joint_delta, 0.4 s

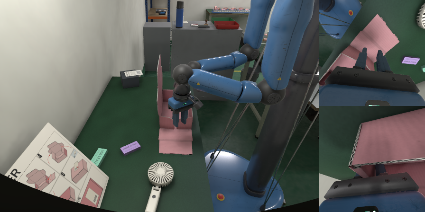R joints -30 -8 94 -14 -65 23, 437 -69 23, 43 -1 -90, -16 98 -9, 22. L joints 7 -12 118 0 -105 -52, 352 246 108, 0 0 -100, 71 71 0, 30. Torso joints 761. Base. Camera 257 919 648, 22 -80 -56, -97 -26 -1

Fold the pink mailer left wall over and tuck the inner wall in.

R494502481485520520500 L608506449499544642478 B500500500
